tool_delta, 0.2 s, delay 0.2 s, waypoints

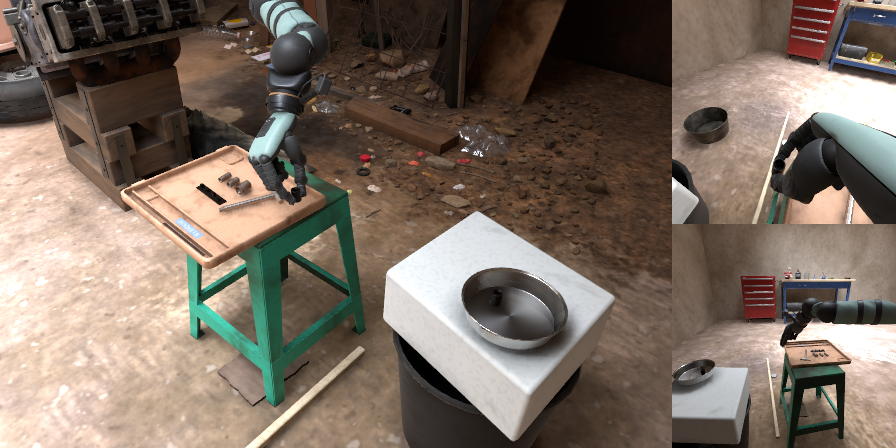R -73 510 777, 36 90 -26, -72 9 -68, 4, tips 15 32 124, 21 58 126, 5 44 67, -12 42 59, -27 39 54. Base. Camera 996, 0 59 80, 100 0 0

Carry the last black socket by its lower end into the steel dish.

R586474545509501492496t502509498i499492497m500501497r500500499l500501499 B500500500
